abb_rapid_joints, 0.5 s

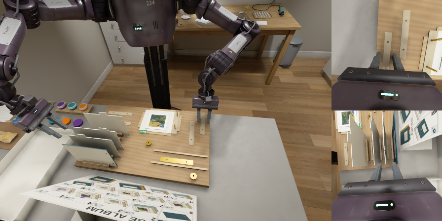R joints 111 46 -129 64 -56 47 -142, 612 -324 191, 9 47 -88, 98 -20 0, 30. L joints 39 57 -52 108 -69 -35 -71, 490 236 38, 33 -7 -94, -21 -98 0, 33. Torso joints 792. Base. Camera 984 96 663, -68 -4 -73, 2 100 -8
T_ROB_R: MoveAbsJ [111.4,46.2,-129.1,64.0,-56.3,47.5,-141.6], vmax, fine, tool0;
T_ROB_R: g_MoveTo 29.8;
T_ROB_L: MoveAbsJ [39.3,57.2,-52.0,108.0,-69.5,-34.5,-71.1], vmax, fine, tool0;
T_ROB_L: g_MoveTo 33.2;
Set_torso [792.1];
Set_base [0.0,0.0,0.0];

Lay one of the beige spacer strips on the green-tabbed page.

T_ROB_R: MoveAbsJ [111.3,46.0,-129.1,63.8,-56.3,47.6,-141.6], vmax, fine, tool0;
T_ROB_L: MoveAbsJ [38.7,57.2,-52.3,107.8,-68.3,-34.7,-71.9], vmax, fine, tool0;
T_ROB_L: g_MoveTo 0.2;
